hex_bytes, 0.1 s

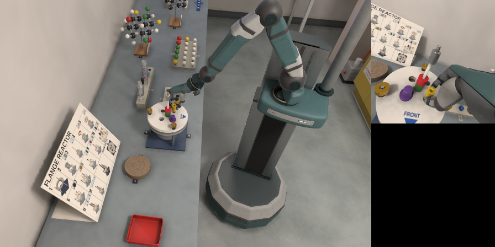R -1 989 992, -15 96 -25, -92 -5 38, 6, tips 13 32 124, 17 61 126, 7 45 63. Base. Camera 1173, 4 74 67, 100 -5 0

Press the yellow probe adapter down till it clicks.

7FF7FC7FB7E284A856FFF800800800800800800800800800800800800
